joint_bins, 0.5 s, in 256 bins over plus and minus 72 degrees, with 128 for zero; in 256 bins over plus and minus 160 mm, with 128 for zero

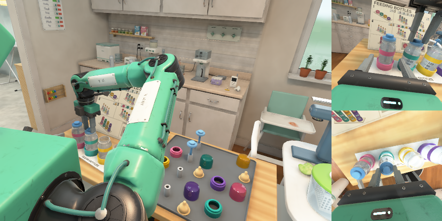R joints 112 4 -111 84 -65 74 -83, 571 82 136, 0 -1 -100, -41 -91 0, 36. L joints 38 63 -70 131 147 42 92, 556 188 72, 91 -40 -9, -41 -91 -1, 76. Torso joints 617. Base. Camera -109 -344 585, 90 13 -42, 17 -98 6

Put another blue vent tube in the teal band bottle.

130 130 130 128 129 131 127 93 128 128 128 128 128 128 128 176 128 128 128 128
